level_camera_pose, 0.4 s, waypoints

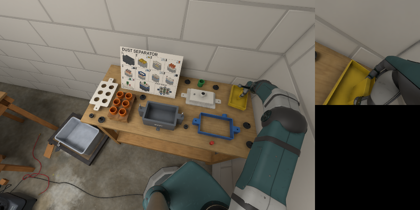R 587 743 515, -2 100 2, 56 -1 83, 26, tips 16 17 124, 15 73 125, 6 44 67. Base. Head 54 61. Camera 823, 0 87 49, 100 0 0
R647686379498600502556499583026t500500500i500500500m500500500 B500500500 E500500

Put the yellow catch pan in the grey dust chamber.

R638677376498600502556499583010t500506499i501494499
